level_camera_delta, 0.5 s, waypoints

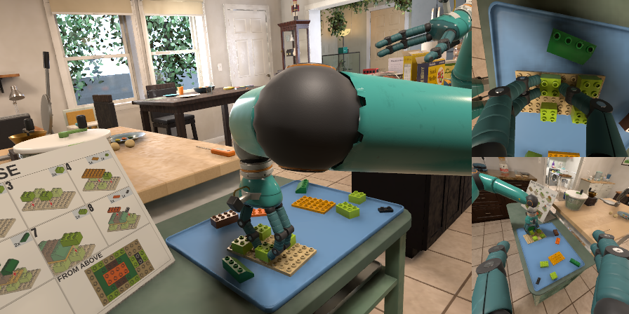R 373 9 762, -91 37 -17, -25 -18 95, 126, tips 0 -75 146, 12 74 147, -12 74 147. L 24 343 571, 3 100 -3, -74 4 68, 25, tips 0 21 144, 12 -22 146, -12 -21 146. Base. Camera 1182, -3 27 96, 99 10 0

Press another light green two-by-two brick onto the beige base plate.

R500500500 L500514500500500500485t500471486i500524491m500525490
